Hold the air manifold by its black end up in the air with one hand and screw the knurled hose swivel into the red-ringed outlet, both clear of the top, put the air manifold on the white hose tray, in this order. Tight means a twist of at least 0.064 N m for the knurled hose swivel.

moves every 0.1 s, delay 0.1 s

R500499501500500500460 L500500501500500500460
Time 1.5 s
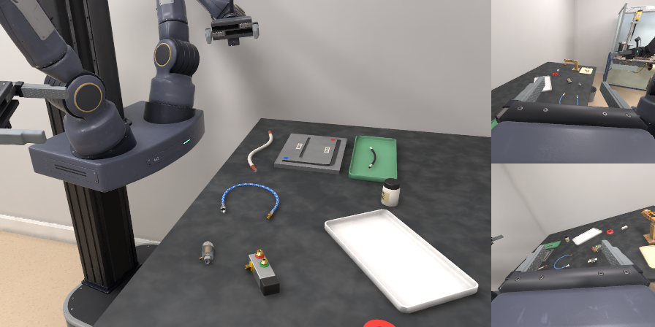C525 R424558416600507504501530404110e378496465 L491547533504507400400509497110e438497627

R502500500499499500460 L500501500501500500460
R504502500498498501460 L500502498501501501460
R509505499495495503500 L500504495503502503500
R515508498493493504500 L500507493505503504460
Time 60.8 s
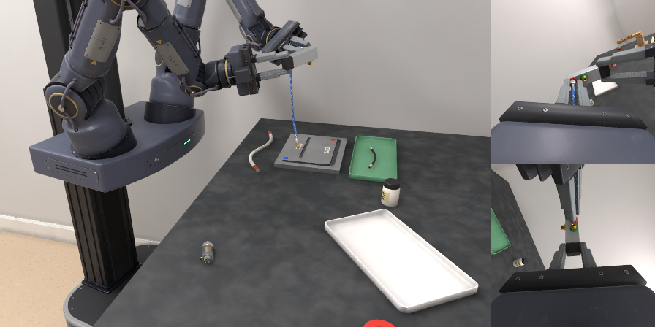C525 R526557500597481484479403490027e445509464 L536552512542500409445579474012e472491593

L500499500523499451500
L499499501523500451500
L499499501523500450500e498499490
L500499500523499451500
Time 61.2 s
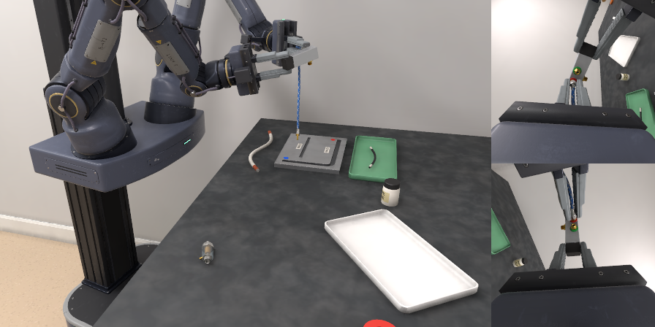C525 R526557500597481484479403490027e445509464 L536552512542500409515599507012e471490591

L500500500524499450500
L499500501523500450500
L499499501523500450500
L499499500523500450500
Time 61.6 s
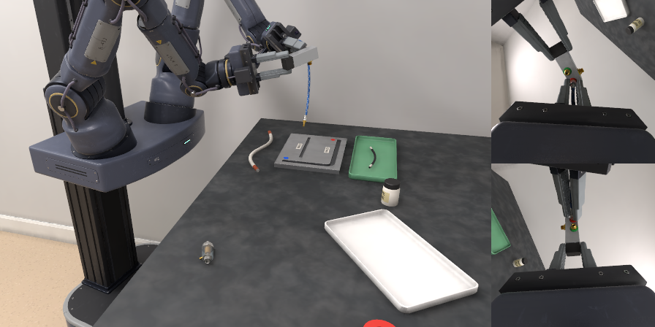C525 R526557500597481484479403490027e445509464 L536552512543500410576554536012e469490587

L499499500522500452510
L499499500514500470507
L499499500506499489500
L499499501501499498500
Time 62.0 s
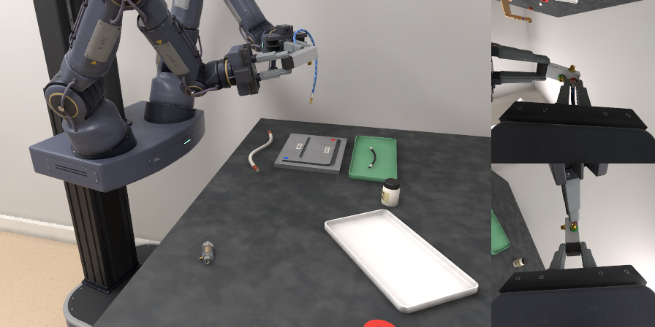C525 R526557500597480484479403490027e445509464 L536552511543500410590496543012e468490585

hold
hold
L499499500499501502500
L499499500491501519500
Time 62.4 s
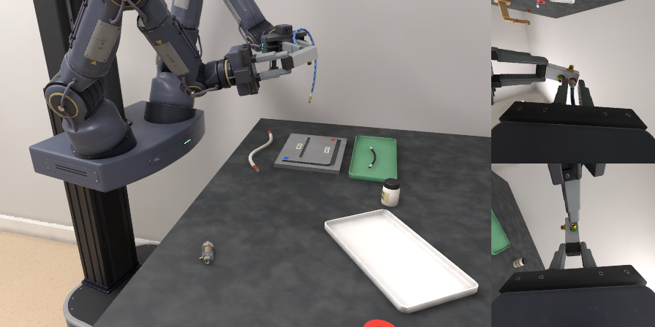C525 R525557500597480484479403490027e445509464 L536552512543500410590495543019e469490585

L499499500482500538500
L499499500478500547500
L498499500477500549500e503501505
L498499500477500548500
